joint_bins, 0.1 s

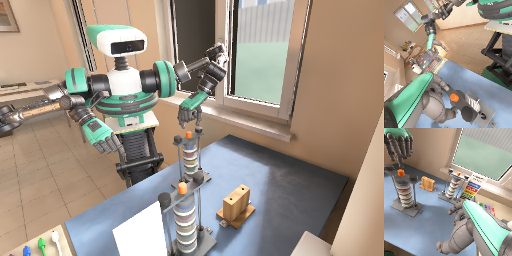R joints 69 65 -58 134 70 -63 54, 416 -87 234, -10 31 -94, 94 34 1, 49, tips 15 3 124, 15 90 125, 6 44 75, -10 40 66, -22 39 59. L joints -33 120 43 106 145 -64 -65, 434 195 285, -1 0 -100, 1 100 0, 28, tips 15 -17 124, 15 -77 125, 6 -44 74, -10 -40 66, -21 -39 59. Torso joints 243. Base. Camera 1095 -56 583, -85 33 -41, 38 92 -5

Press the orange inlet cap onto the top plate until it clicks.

128 128 128 128 128 128 128 129 128 128 128 128 128 128 128 128 128 128 128 128 128 128 128 134 126 123 135 120 138 145 75 128 128 128 128 128 128 128 128 128 128 128 128 128 128 128 128 128 128 128
